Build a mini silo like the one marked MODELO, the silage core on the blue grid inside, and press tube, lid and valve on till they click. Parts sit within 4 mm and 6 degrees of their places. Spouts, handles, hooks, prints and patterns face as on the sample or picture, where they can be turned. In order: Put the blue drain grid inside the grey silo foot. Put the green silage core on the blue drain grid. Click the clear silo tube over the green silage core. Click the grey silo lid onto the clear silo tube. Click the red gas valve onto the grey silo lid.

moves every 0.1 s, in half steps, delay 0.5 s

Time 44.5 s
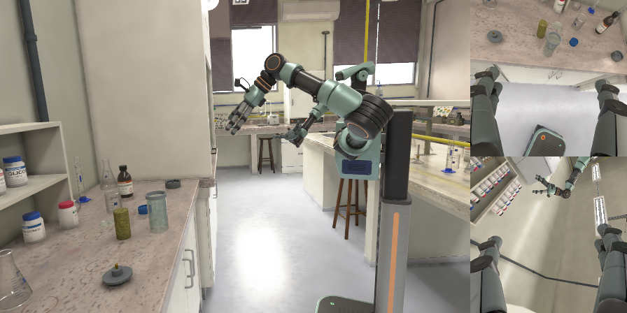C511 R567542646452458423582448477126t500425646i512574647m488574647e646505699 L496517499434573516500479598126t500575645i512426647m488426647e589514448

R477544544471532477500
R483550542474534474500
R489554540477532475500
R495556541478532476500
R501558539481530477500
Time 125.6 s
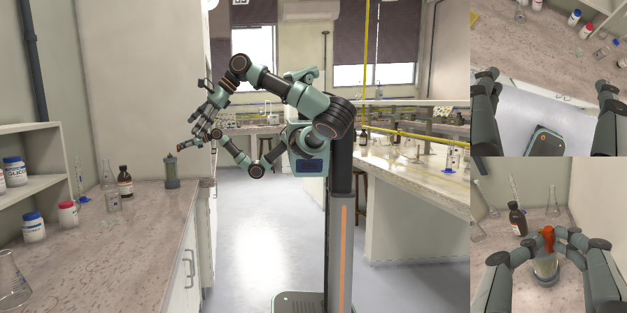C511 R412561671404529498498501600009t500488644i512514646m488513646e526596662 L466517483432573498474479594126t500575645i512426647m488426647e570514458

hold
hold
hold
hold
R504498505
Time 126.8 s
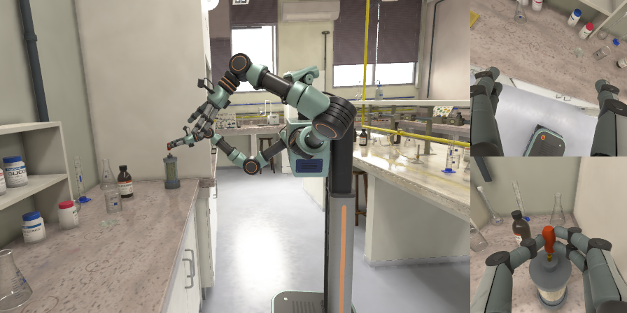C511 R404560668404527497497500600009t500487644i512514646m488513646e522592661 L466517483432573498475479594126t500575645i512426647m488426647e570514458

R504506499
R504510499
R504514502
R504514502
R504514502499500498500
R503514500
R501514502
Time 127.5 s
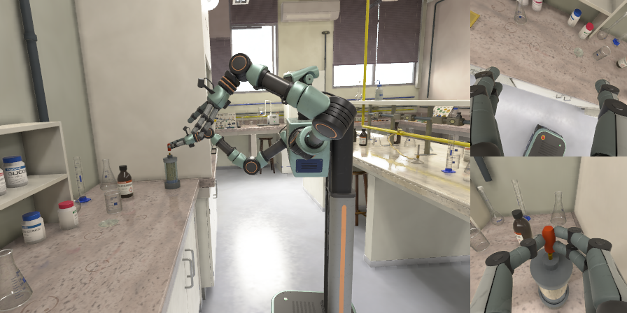C511 R404561668404528496497502600009t500487644i512514646m488513646e523593660 L466517483432573498475479594126t500575645i512426647m488426647e570514458

R502510503
R502504503
hold
hold
R504510502
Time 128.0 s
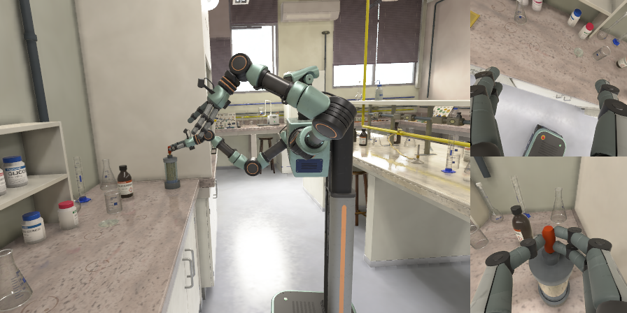C511 R404566667404529496497502600009t500487644i512514646m488513646e524595660 L466517483432573498475479594126t500575645i512426647m488426647e570514458

R504522502
R501532502
R500542503
R500546503499500496500t500531481i500470483m500475487
R500550503t500533479i500472486m500474487
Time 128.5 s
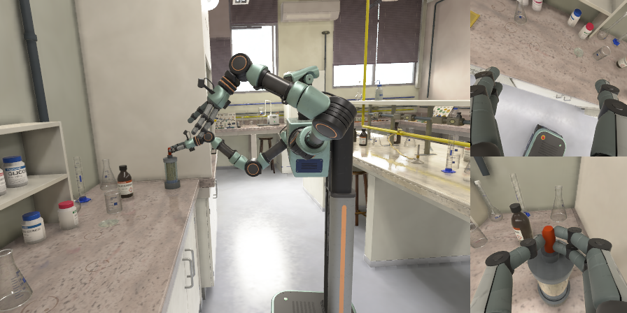C511 R404567667404529496497502600009t500488644i512514646m488513646e525596660 L466517483432573498475479594126t500575645i512426647m488426647e570514458

hold
R500546503
R500534503
R500518503
R500506503
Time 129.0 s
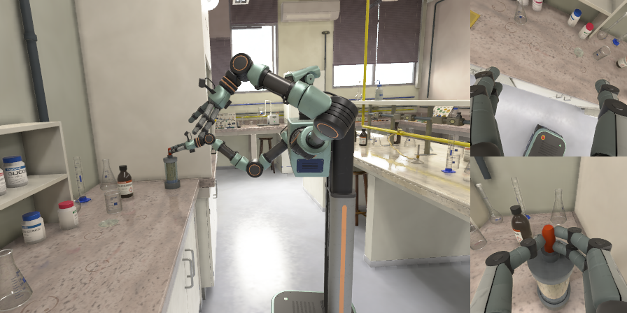C511 R405567667403524496497502600008t500488644i512514646m488512645e526597660 L467517482432573498475479594126t500575645i512426647m488426647e569514458

R501496504
R502492503
R502490503
hold
hold
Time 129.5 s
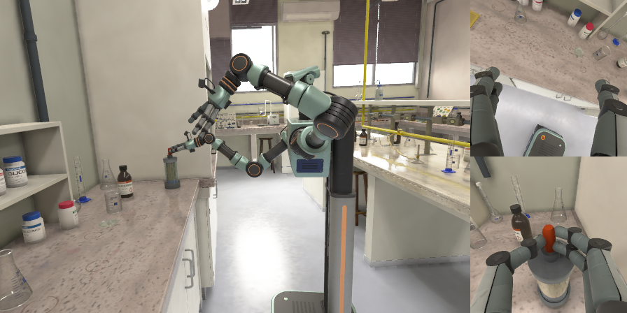C511 R404567667404527496497502600008t500488644i512514646m488512645e525596660 L466517483432573498475479594126t500575645i512426647m488426647e570514458

hold
R504494499t500517491i500485494m500486494
R504498499t500499500i500499500m500499500
Rt500499500i500501500m500501500
Rt500498500i500503500m500503500
Rt500498500i500504500m500503500
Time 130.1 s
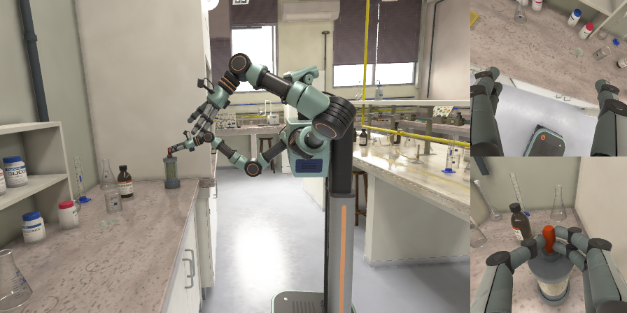C511 R404567668404529496497502600008t500488644i512515646m488512646e524595660 L466517483432573498475479594126t500575645i512426647m488426647e570514458

Rt500493500i500507500m500508500
Rt500491501m500508500
hold
hold
hold
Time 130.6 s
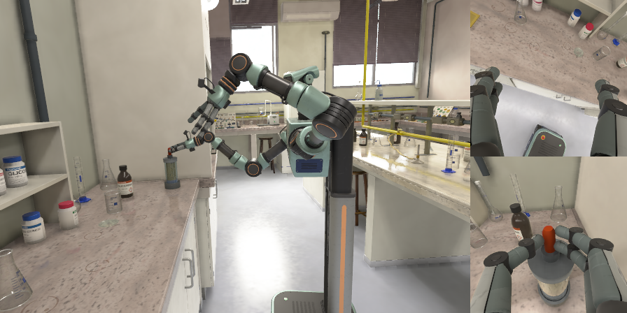C511 R404566667404528496497502600016t500484644i512518647m488516646e525596660 L466517483432573498475479594126t500575645i512426647m488426647e570514458

R511492502t500492500i500508499m500508500
R522482504t500485500i500514499m500515500
R541470505i500513500
R560464504m500508500
R580470504
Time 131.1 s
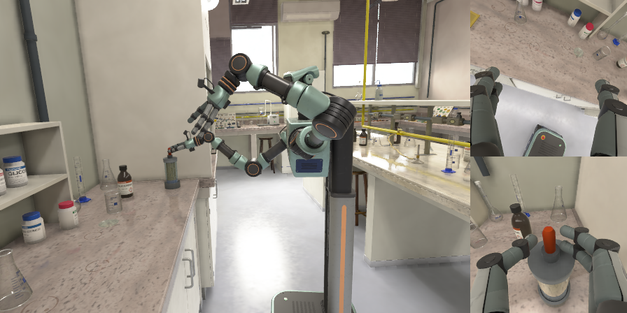C511 R404566667404529496497502600031t500475645i512524647m488524646e525596660 L466517483432573498474479594126t500575645i512426647m488426647e570514458

R594484504
R595492505
R585498505
R560500504
R537500503
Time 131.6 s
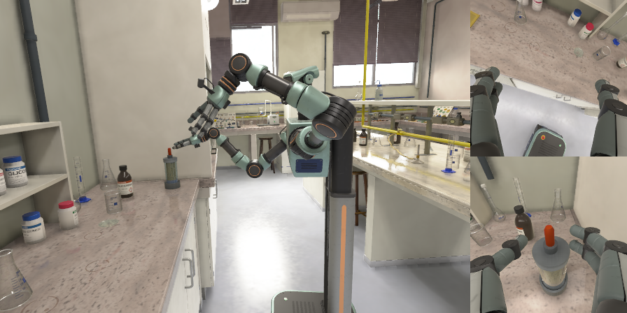C511 R419560668404529496497502600059t500461645i512537647m488538646e528599662 L466517483432573498475479594126t500575645i512426647m488426647e570514458

hold
R506498501
hold
hold
hold
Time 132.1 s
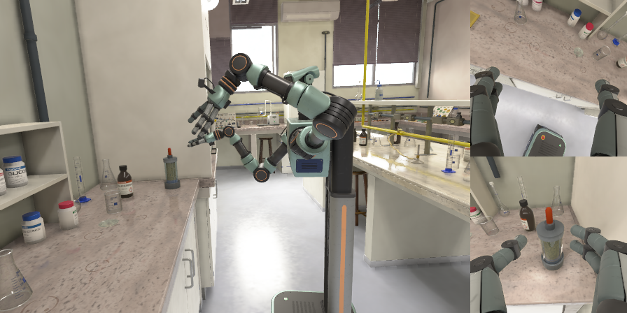C511 R436559669404529496497502600059t500461645i512538647m488538646e538606667 L466517483432573498475479594126t500575645i512426647m488426647e570514458

hold
hold
hold
hold
hold
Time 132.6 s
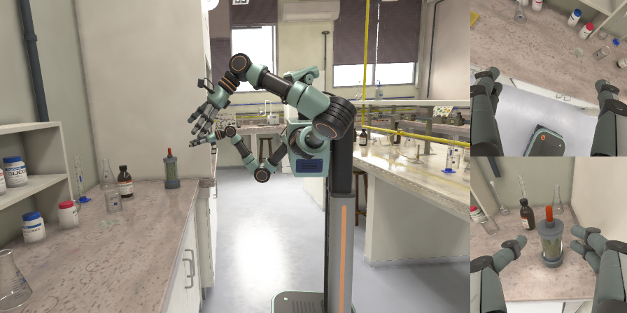C511 R436559668404529496497502600059t500461645i512538647m488538646e538607668 L466517483432573498474479594126t500575645i512426647m488426647e570514458

hold
hold
hold
hold
hold
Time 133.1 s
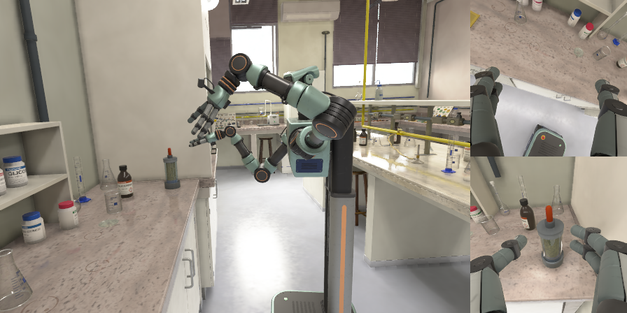C511 R436559668404529496497502600059t500461645i512538647m488538646e538607668 L466517483432573498475479594126t500575645i512426647m488426647e570514458

done
